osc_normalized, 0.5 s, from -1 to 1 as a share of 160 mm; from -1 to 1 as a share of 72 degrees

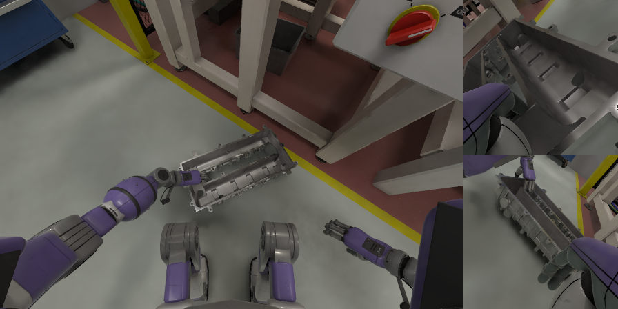R 184 -364 248, 0 0 -100, 69 72 0, 71, tips 15 4 124, 21 90 126, 4 90 125, -12 91 122. L 407 173 88, 0 3 -100, -31 95 3, 62, tips 13 -9 125, 21 -92 128, 4 -82 126, -12 -87 121. Base. Head 0 69. Camera 263 0 858, 36 0 -93, 0 -100 0

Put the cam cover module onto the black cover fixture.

[0.000, 0.000, 0.000, 0.000, 0.000, 0.000, -0.48, 0.000, 0.000, 0.000, 0.000, 0.000, 0.000, 0.000, 0.000, 0.000, 0.000, 0.000, 0.000, 0.000, 0.000, 0.000, 0.000, 0.000, 0.000, 0.06, 0.016, -0.001, 0.001, 0.001, -0.009, -0.002, 0.000, 0.000, 0.000, 0.000, 0.000, 0.000, 0.081, 0.430, 0.044, 0.000, 0.000]
